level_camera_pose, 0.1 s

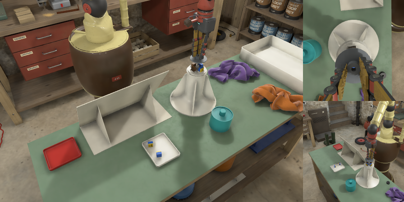R 209 564 915, 0 100 0, -49 0 87, 24. Camera 1637, -1 68 73, 100 2 0
R552641479500600500451500587024

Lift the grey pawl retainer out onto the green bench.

R552636476500600500452500588000
